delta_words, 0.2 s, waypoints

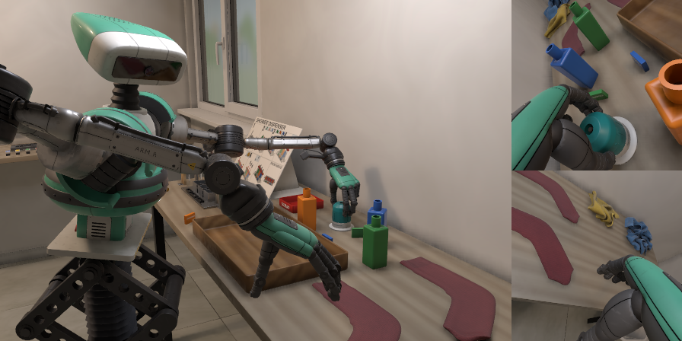R 50 361 665, 0 100 0, 100 0 6, 96, tips 15 -12 123, 21 106 124, 4 106 125, -13 107 122, -28 104 102. L 261 494 1422, 0 100 0, -41 0 91, 55, tips 15 -11 124, 24 -80 126, 6 -83 126, -10 -40 66, -22 -39 60. Base. Camera 556, -1 25 97, 100 2 0

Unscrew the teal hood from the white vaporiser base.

R away 1 L down 1 away 1 tipaway 0 close 17t501475496i499507498m500510498r500500497l501500497 B500500500
